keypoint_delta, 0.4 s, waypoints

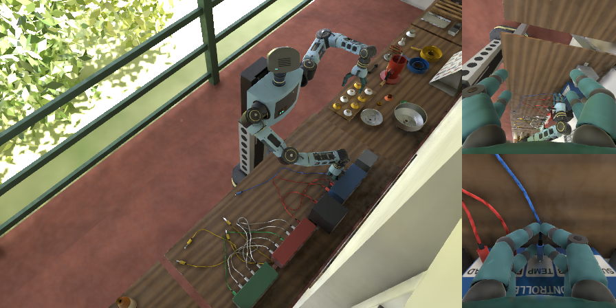R 531 1749 922, -1 100 0, 70 0 72, 0, tips 19 -5 132, 19 9 132, -19 13 131, -19 -9 131. L 657 1458 1363, -15 96 -22, 83 1 -56, 88, tips 19 52 131, 19 -52 131, -19 -52 131, -19 52 131. Base. Camera 2594, -4 85 53, 100 5 0

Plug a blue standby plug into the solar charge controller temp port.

R508499491502500501502500501t500525484i500465476m500467480r500532479 L501501499504499498497499503t500501500i500500501m500500500r500501500 B500501500
